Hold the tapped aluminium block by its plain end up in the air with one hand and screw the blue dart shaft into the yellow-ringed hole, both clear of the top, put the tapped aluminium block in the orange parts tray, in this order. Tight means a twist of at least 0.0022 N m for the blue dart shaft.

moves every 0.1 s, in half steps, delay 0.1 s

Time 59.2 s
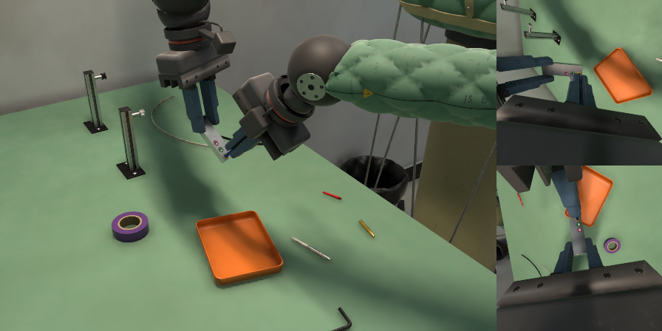C532 R484596431513599491442500418024e449510556 L494601423446575539548565442003e642548356

L501496502469542522510
L501496502479528516500
L503498503487520509500
L501498504490512506500
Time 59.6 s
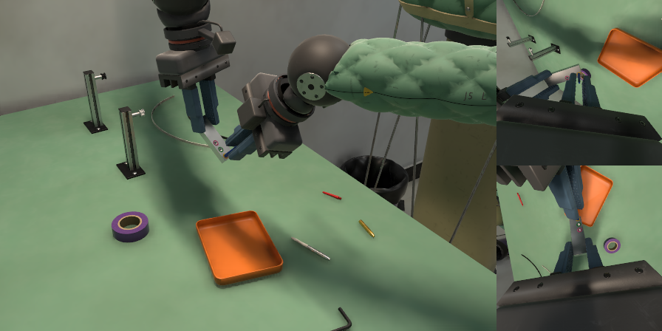C532 R483596431513599491442500418024e449510557 L494601422446575539520556420013e641546356

L500498503494508502500
hold
L501496502
hold
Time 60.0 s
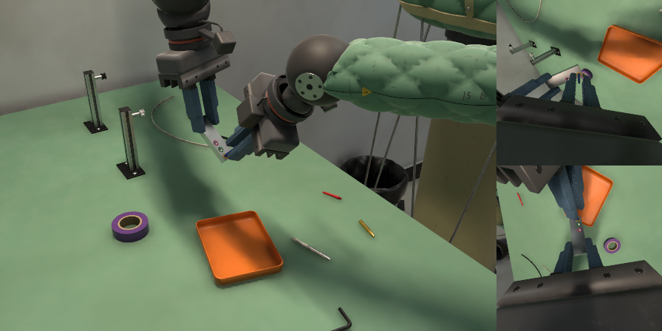C532 R483596431513599491442500418024e449510556 L494601422447575539515554417013e641545356

hold
R501498504 L504494502498500501517
R500500506 L506490500
R497502505 L509486498
R495504507 L512482495
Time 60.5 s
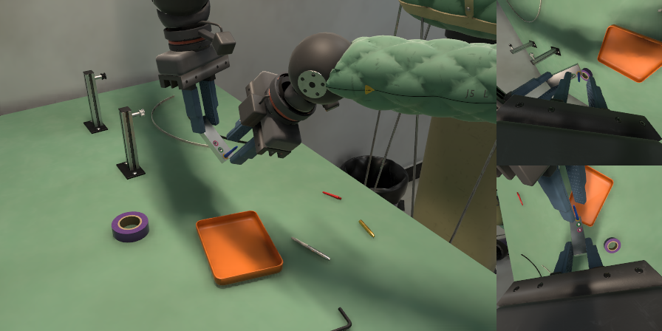C532 R483596432513599491442500418024e448510557 L495601422446575538514553417030e641545355

R494508508 L515478492
R495512507499500498500 L516476491
R500526497491506492500 L515478490
R510542484480512483500 L515480490
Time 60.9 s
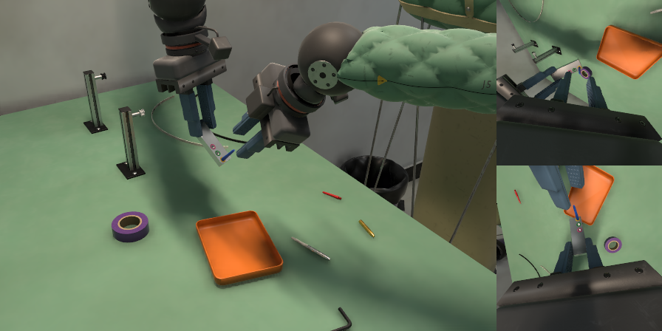C532 R482599432514598490442500418024e448512558 L497597420446575538514553417030e644543354

R520556472470518475500 L518478487
R530560461465520469500 L519476486
R534558457463520466500 L519476486
R538558456461520465500 L520474483e514488495
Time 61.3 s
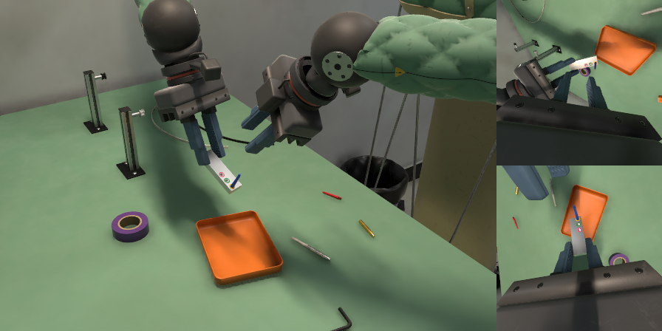C532 R487610426529590469432496427024e449525563 L501593417446575538514553417030e649541353

R538558456463520463500 L520474483e512484495
R537560457466520464500 L520476483
R528562465471516470500 L518478487
R519558476477512477500e534594499 L515482490
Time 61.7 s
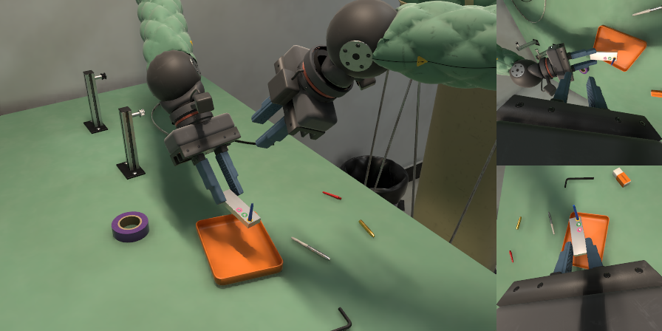C532 R494623417543571444422498437024e453547568 L505588413446575538515553416030e654537352

R511542488487506488500e525562492 L509488495
R506528498e518540490 L506492498
R503512500
hold
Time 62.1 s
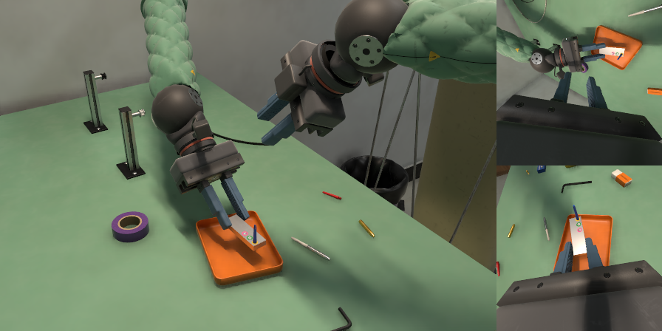C532 R495631414547563438420500440024e458559569 L506586411446575538514553417030e656536352

hold
hold
R497502503499500498500
R497510503497500497500
R497518503497500497500
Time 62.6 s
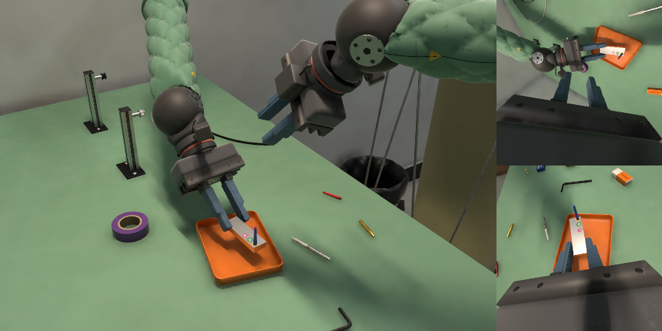C532 R495632414547563438420500440024e458560569 L506586411446575538514553417030e656536352

R498522501
R498520501
R500516503
R503510503
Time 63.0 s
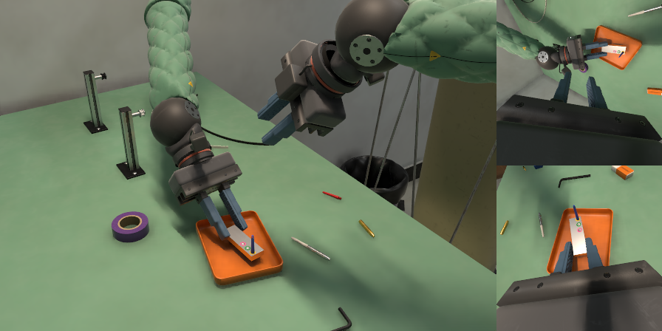C532 R495637414548561437420500440024e460564569 L506586411446575538514553417030e656536352

R501504502
hold
R500498503
hold
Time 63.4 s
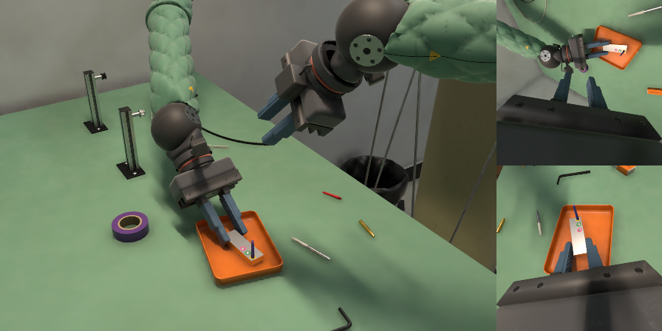C532 R495639414547561437420500440024e460565569 L506586411446575538514553417030e656536352

hold
hold
R501498502
hold
hold
hold
R501498504500500500512
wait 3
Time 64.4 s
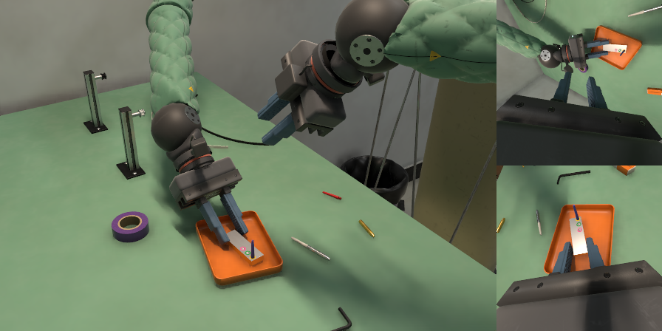C532 R495639414547561437420500440036e461565569 L506586411446575538514553417030e656536352

R500490503
R498478504
R494452511
R487424522
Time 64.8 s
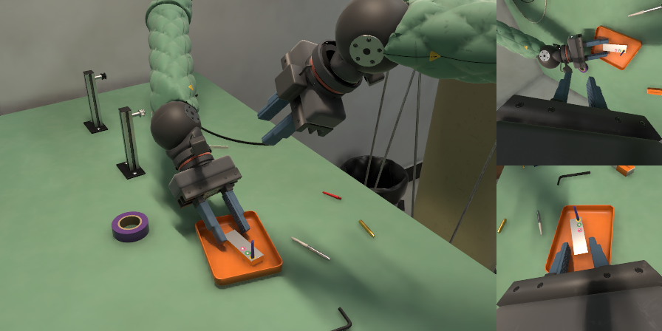C532 R494637414547561437420500440036e460565570 L506586411446575538514553417030e656536352

R481412527
R483424526
R487444522e489476512
R492464515
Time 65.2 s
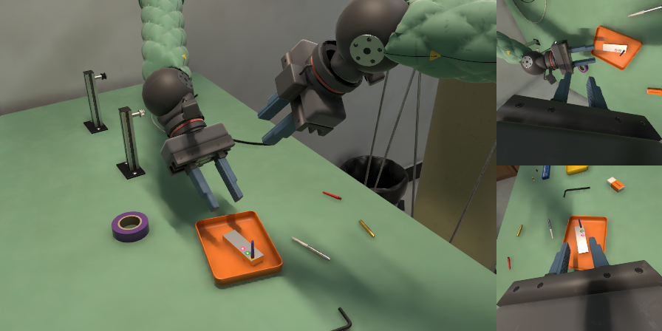C532 R491623419547561437420500440036e456556576 L507586411446575538514553417030e656536352

R497478508
hold
R501496502
hold
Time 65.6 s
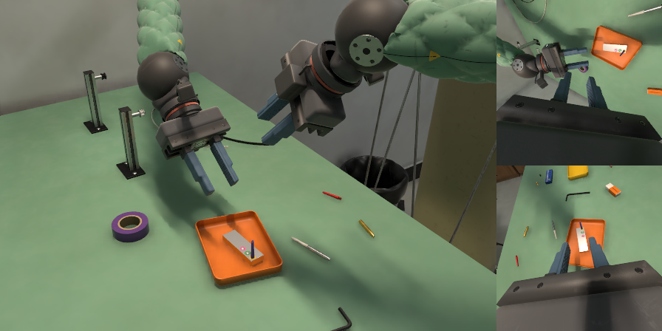C532 R490618420547561437420500440036e455553578 L506586411446575538514553417030e656536352

hold
hold
hold
hold
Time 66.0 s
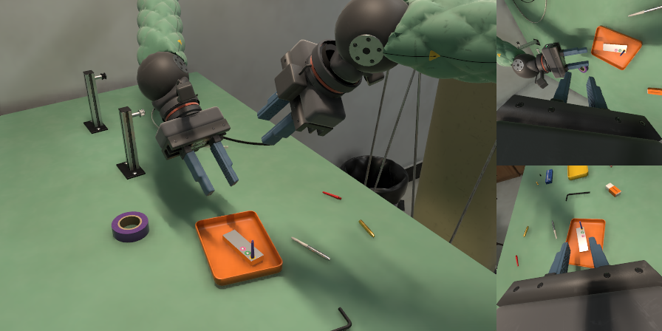C532 R490618420548561437420500440036e455553578 L506586411446575538514553417030e656536352

hold
hold
hold
hold
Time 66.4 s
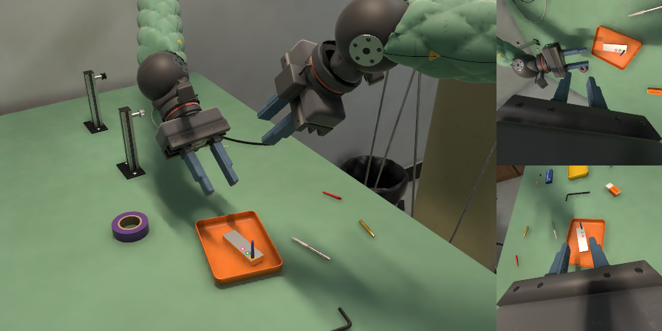C532 R490618420548561437420500440036e455553578 L506586411446575538514553417030e656536352

done
